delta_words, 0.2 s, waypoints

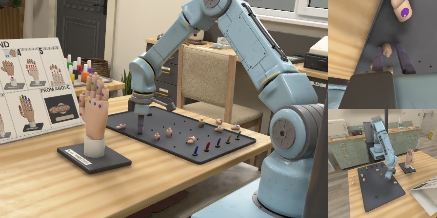R -33 442 1325, 0 100 0, -1 0 100, 29. Base. Camera 466, 3 27 96, 100 -10 0

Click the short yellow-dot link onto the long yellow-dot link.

R near 1 tipaway 0 close 29 B500500500
